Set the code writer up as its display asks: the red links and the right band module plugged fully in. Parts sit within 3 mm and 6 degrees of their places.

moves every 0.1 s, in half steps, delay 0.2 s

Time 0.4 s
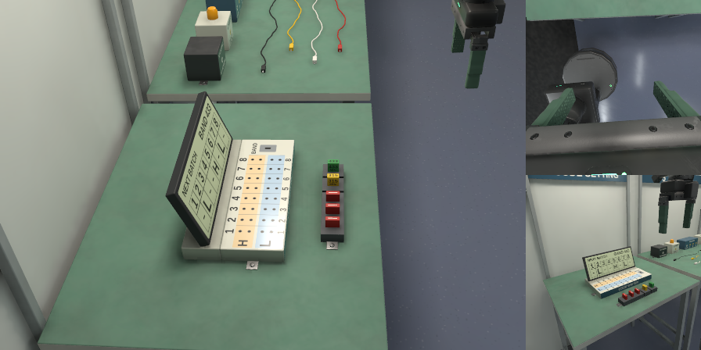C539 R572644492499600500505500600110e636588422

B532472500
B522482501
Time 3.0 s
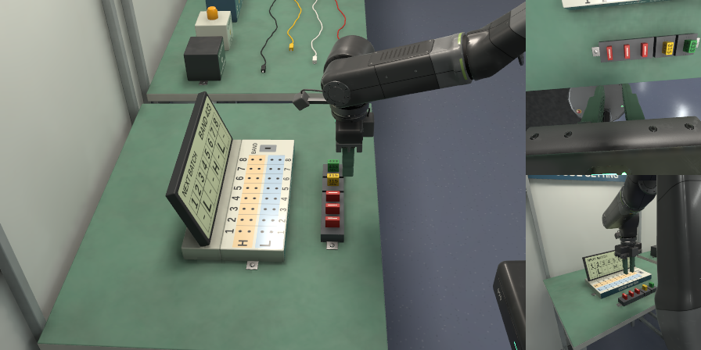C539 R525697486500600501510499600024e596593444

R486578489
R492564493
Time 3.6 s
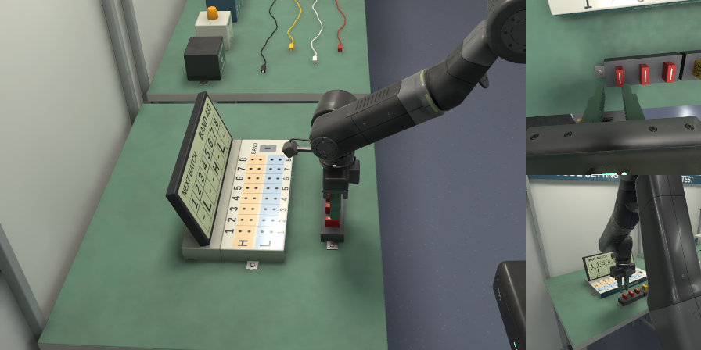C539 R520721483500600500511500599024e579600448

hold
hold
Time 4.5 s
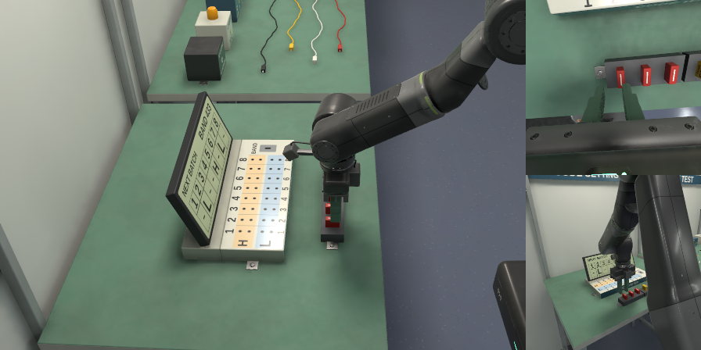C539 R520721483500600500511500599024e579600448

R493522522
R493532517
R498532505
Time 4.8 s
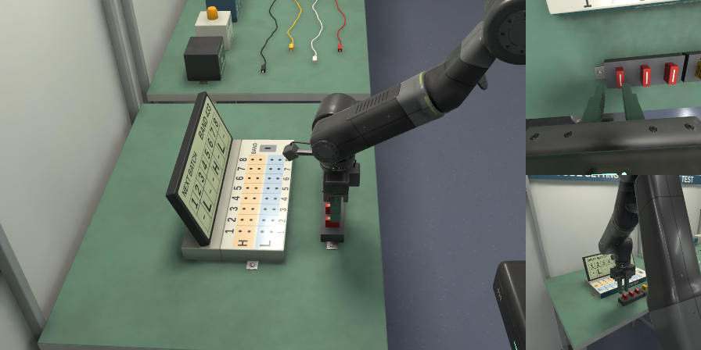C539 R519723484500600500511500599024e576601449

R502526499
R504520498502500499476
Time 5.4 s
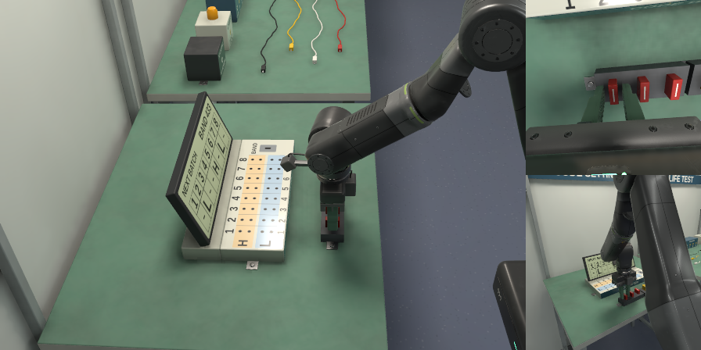C539 R518730486501600500511500599024e572604451

hold
hold
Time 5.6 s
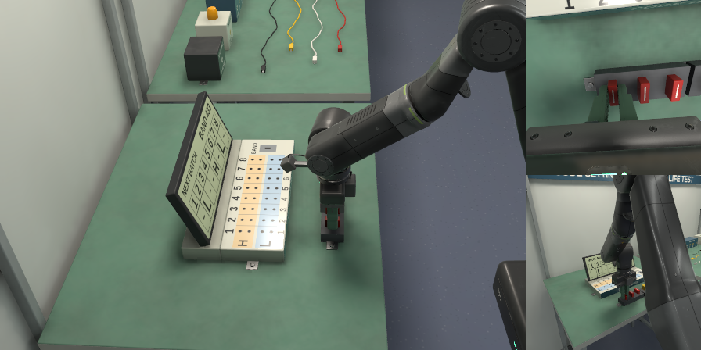C539 R519730486501600500511500599011e572604451

hold
R502490499
R502478499
R502464499
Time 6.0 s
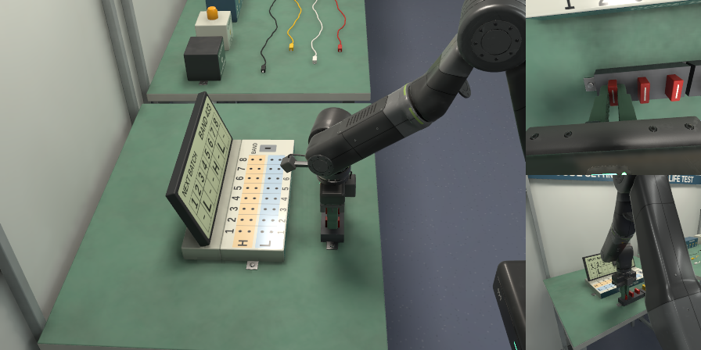C539 R519730486501600500511500599011e572604451

R497454499
R474450502
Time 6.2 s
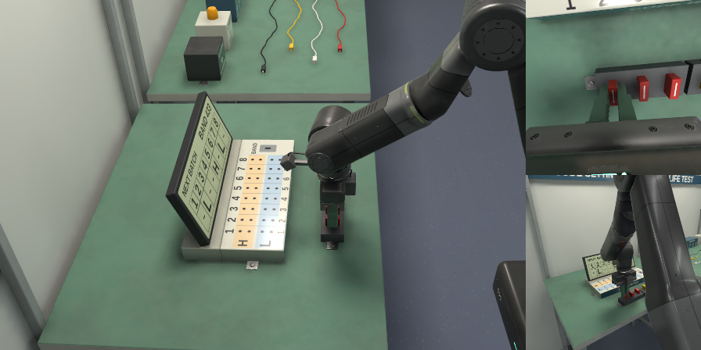C539 R519729486501600500511500599011e573604451

R444452504
R416470507
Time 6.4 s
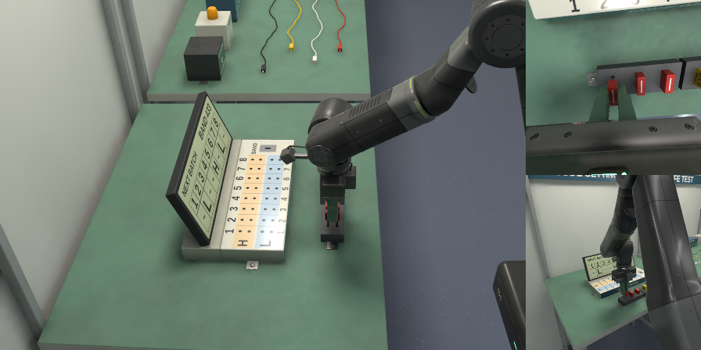C539 R518723486501600500511500599011e576602450

R403486509
R399500509
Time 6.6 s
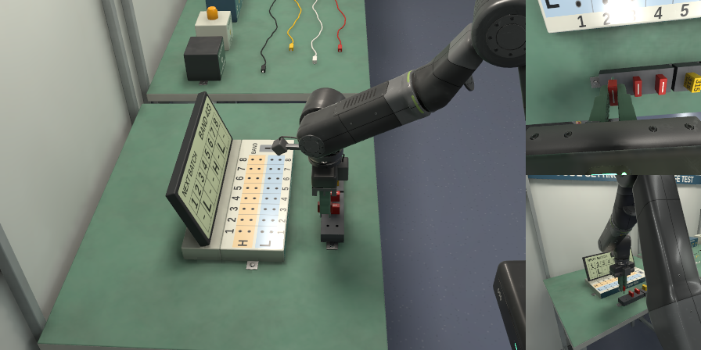C539 R513719487501600500511500599011e575602450

R405506508
R427516506
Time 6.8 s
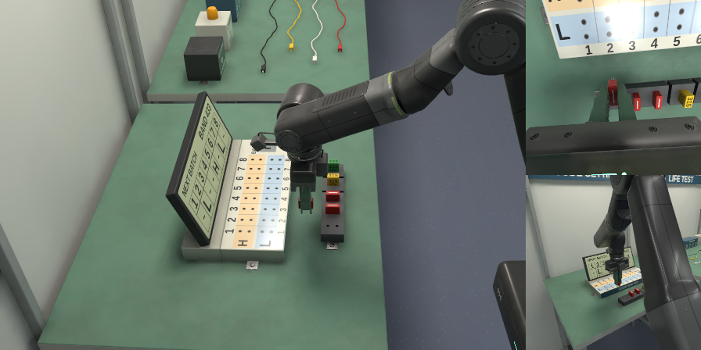C539 R500717488501600500511500599011e565609451

R453522504
R479514502
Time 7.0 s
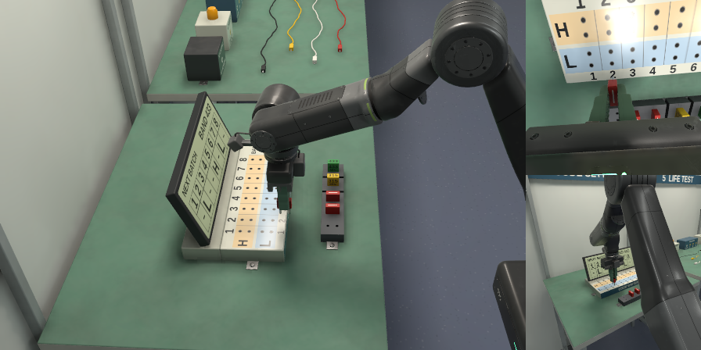C539 R490718489501600500511500599011e559613452

R496504500
hold
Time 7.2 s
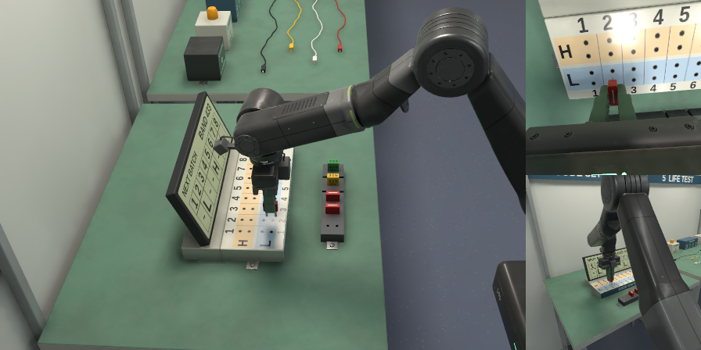C539 R485721489501600500511500599011e556616453

hold
R502502499
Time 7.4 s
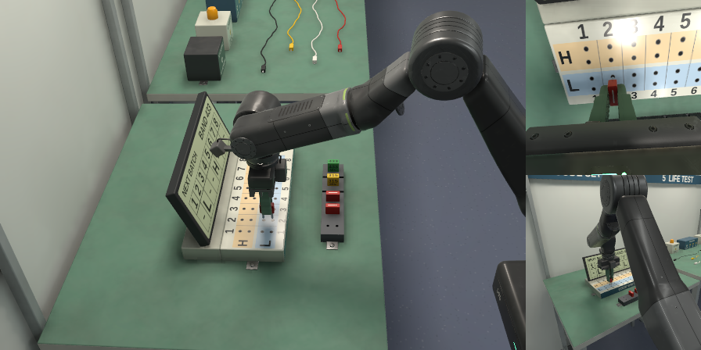C539 R485721489501600500511500599011e556616453

R502508499
R504516500
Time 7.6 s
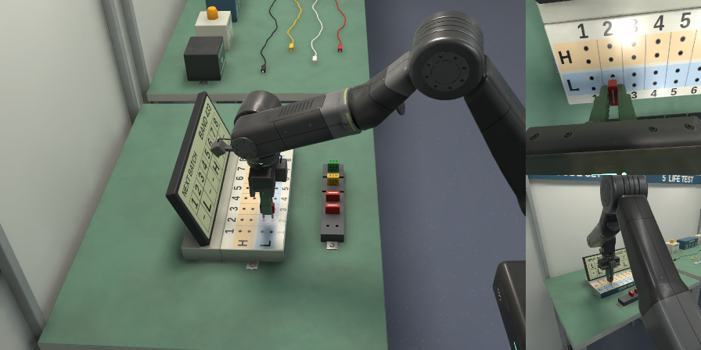C539 R485721489501600500511500599011e556616453

R504524500
R502530499
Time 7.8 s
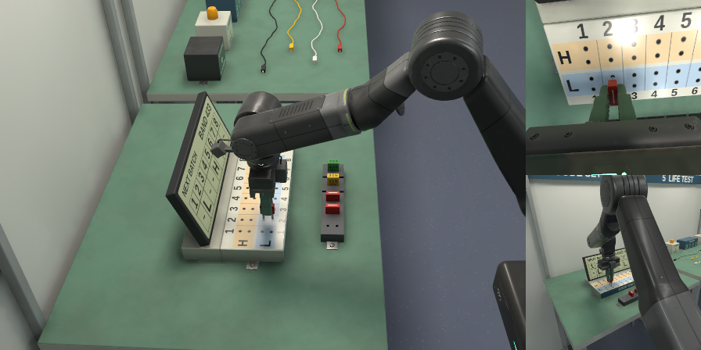C539 R485723489501600500511500599011e555616453

R504534498500498500500
R504534498
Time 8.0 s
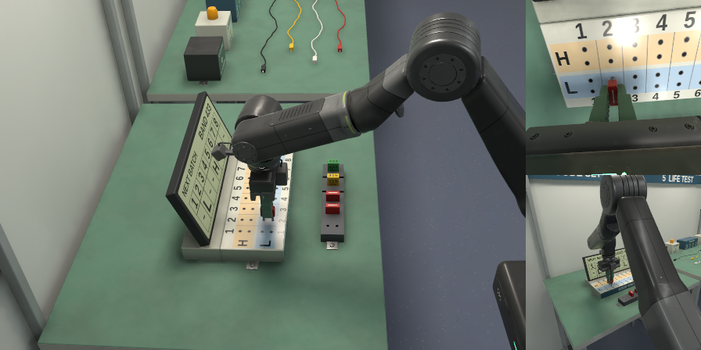C539 R485725489500600500511500599011e554617453

R504536500
R504530498
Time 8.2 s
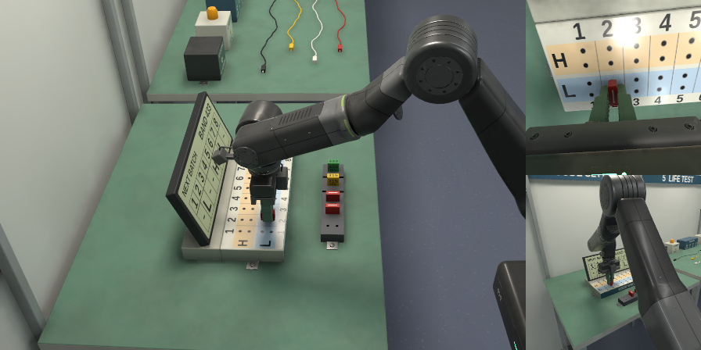C539 R485727489500600500510500599011e554618453

R504528498
R504514498
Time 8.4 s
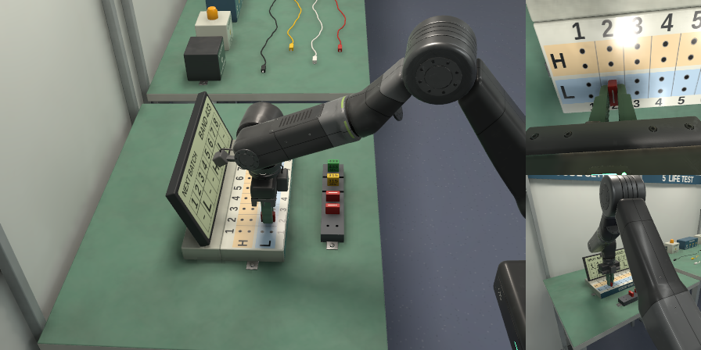C539 R485728489500600500510500600011e553618453

R502498499
R502494499
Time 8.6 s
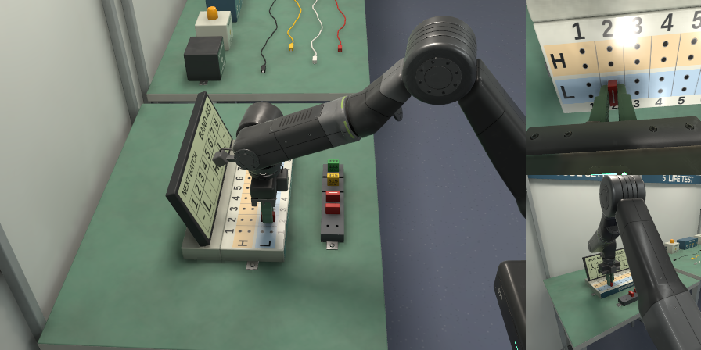C539 R485728489500600500510500600011e554618453

hold
hold
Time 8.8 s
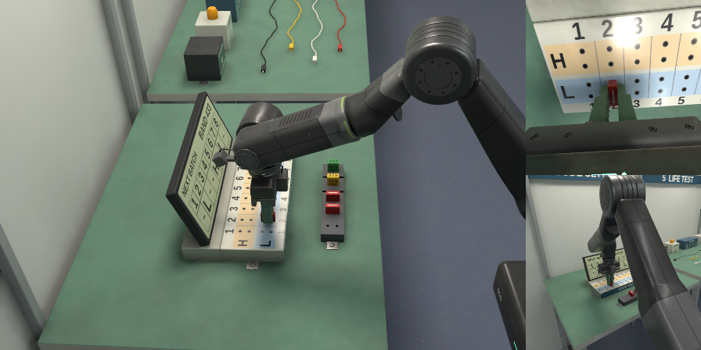C539 R485728489500600500510500599011e554618453

R503494501500500500513
hold
hold
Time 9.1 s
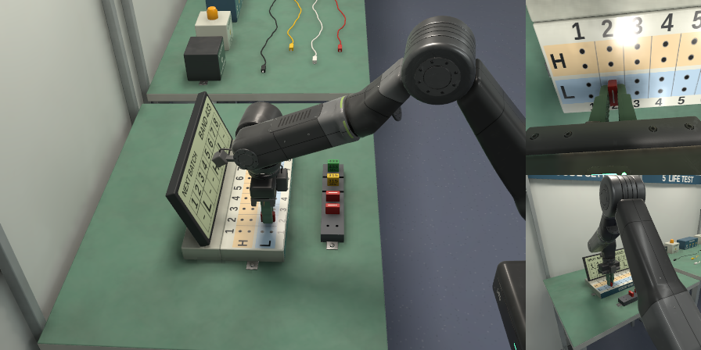C539 R485728489500600500510500599011e554618453

R504496498
hold
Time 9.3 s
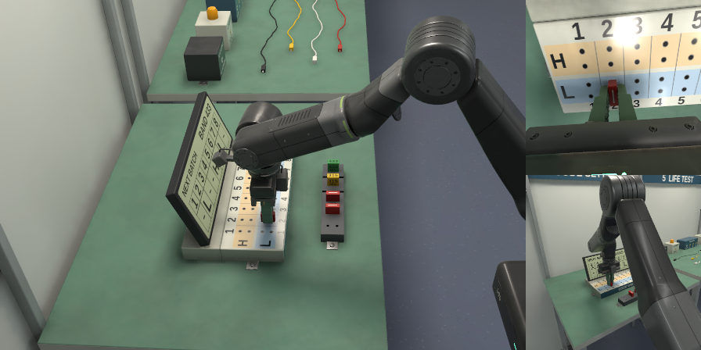C539 R485727490500600500510500599024e554618453

hold
hold
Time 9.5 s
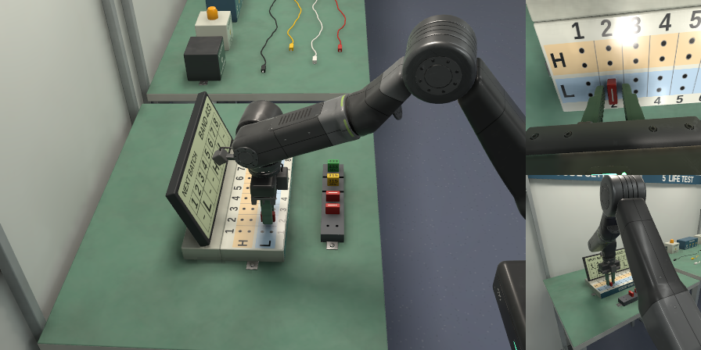C539 R485727490500600500510500599024e554618453

R502482499
R506464499
R532452506
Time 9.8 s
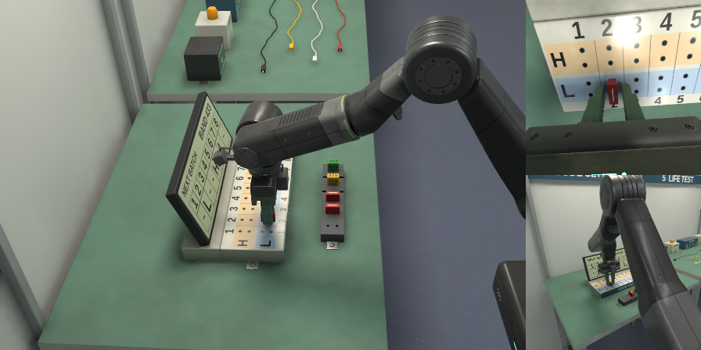C539 R486727490501600500510500599024e555617453

R565454512
R591468516
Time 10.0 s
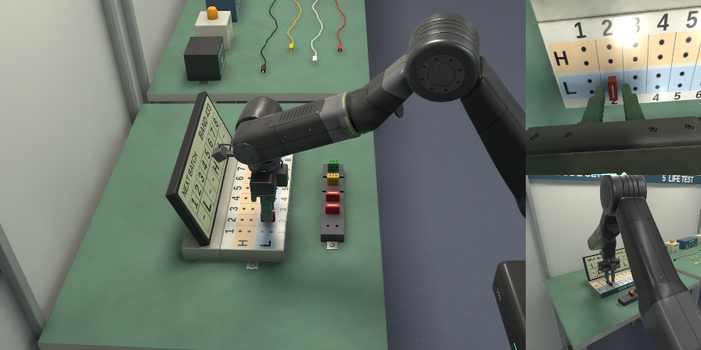C539 R486723490500600500510500599024e556616453

R604488519
R608504521
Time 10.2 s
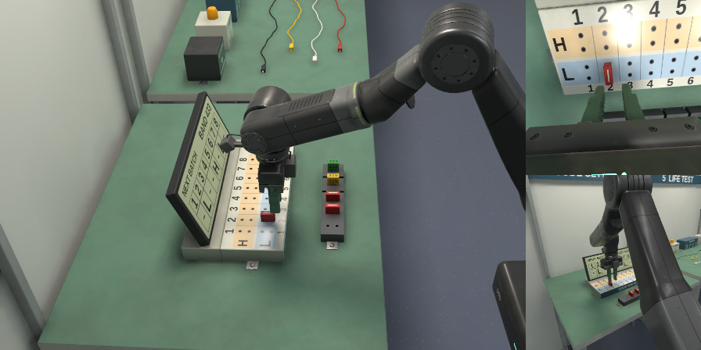C539 R494718491500600500510500600024e565609453

R602514520
R576526513
